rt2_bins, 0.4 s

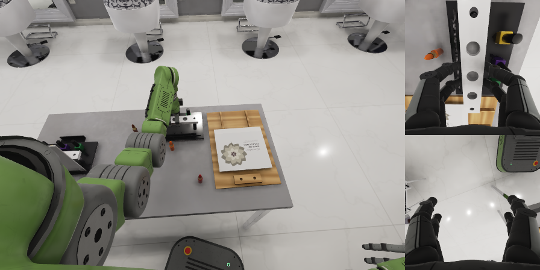R 269 -526 150, 0 0 -100, -1 100 0, 126, tips 18 -74 147, 18 74 147, -18 74 147, -18 -74 147. L 616 310 103, 0 0 -100, 94 34 0, 34, tips 18 25 146, 18 -25 146, -18 -25 146, -18 25 146. Base. Head 16 56. Camera 102 20 836, 53 16 -83, 28 -96 0

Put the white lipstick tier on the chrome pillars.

0 128 128 128 128 128 128 0 128 128 128 128 128 128 128 128 128 128 128 128 128 128 125 128 128 128 217 128 128 128 128 128 128 128 128 128 128 128 128 128 128 128 128 128
